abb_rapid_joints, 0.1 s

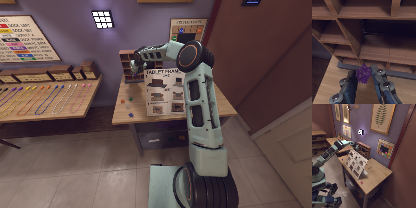R joints 0 52 42 70 -44 32 16, 741 328 120, 53 34 -78, 54 -84 0, 27. Torso joints 303. Base. Camera -1 137 587, 67 2 -74, 3 -100 0
MoveAbsJ [0.2,51.6,41.7,70.4,-44.0,31.8,15.7], vmax, fine, tool0;
g_MoveTo 27.3;
Set_torso [302.7];
Set_base [0.0,0.0,0.0];

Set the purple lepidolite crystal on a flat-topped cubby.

MoveAbsJ [1.7,52.3,40.8,69.9,-44.2,30.0,15.2], vmax, fine, tool0;
g_MoveTo 11.2;
Set_base [0.2,0.1,0.0];
